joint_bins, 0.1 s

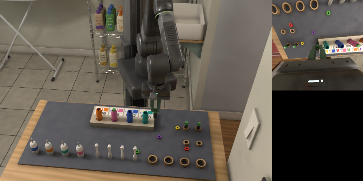R joints 9 26 98 0 56 16, 459 -127 157, 0 0 -100, -43 -90 -1, 12. Torso joints 504. Base. Camera 1273 -495 1026, -72 25 -65, 33 94 0

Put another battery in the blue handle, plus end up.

139 124 131 128 129 117 0 128 128 128 128
